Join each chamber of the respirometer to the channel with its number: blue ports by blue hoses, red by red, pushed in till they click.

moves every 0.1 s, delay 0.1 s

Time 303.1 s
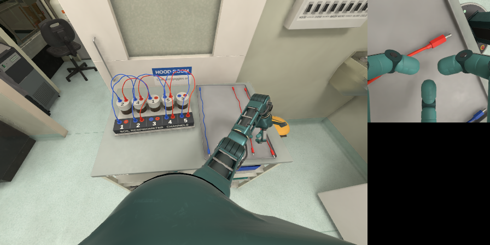C554 R596663339500593463415481451025t500479637i518510636m482510637e540616300 E492554

R501521488500508499500
R502527485499509499500
R502527486499509500500
R501523492500506500500
R500518497
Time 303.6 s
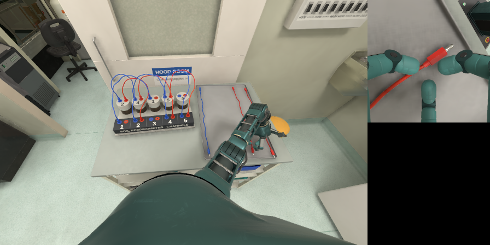C554 R596674333495592462409481464025t500479637i518510636m482510637e541618297 E492554

R500510499
hold
hold
R499504500t500505500i496498501m504497500
R499505500
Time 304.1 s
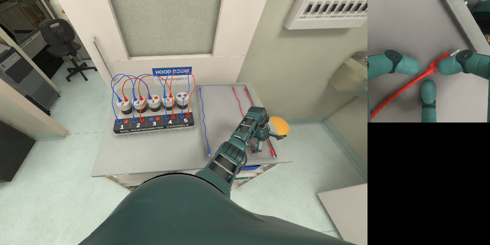C554 R597678332496593463409481464024t500479636i518510636m482510636e541619297 E492554

R499507500t500505500
R499509500t500504500m504497500
R499509501t500504500m504497500
R500510501t500504500m504497500
Rt500504500m504497500
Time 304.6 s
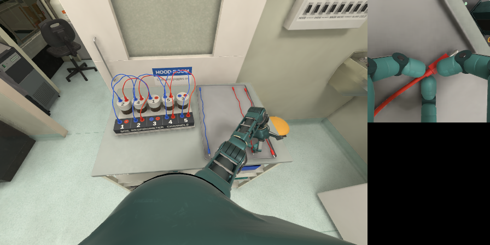C554 R597678333496593462408482464014t500487637i517510635m489507637e542618298 E492554

Rt500504500m500500499
Rt500504500m499500500
Rt500500499i501501502m501499500
Rt500502498i497498500m505497497
R499509501m506497497
Rt500503498i496498500
hold
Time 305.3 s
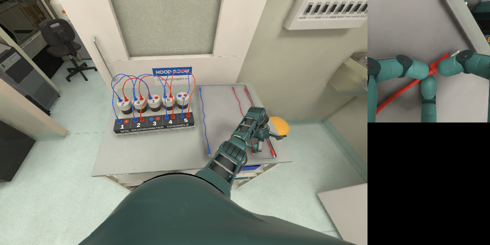C554 R597678333496593462409482464011t500491636i517510634m490506636e542618298 E492554

R500504501
R500499500
R500494500
R499489500
R499484500
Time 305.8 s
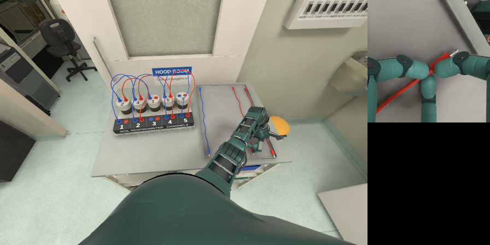C554 R596677332496593462409481464008t500491636i514508634m490506636e541619296 E492554

R499481500t500503498i499499500m505497497
R500480500
R500482500
R500489500m506497497
R500496500t500504497i498499499m507496495
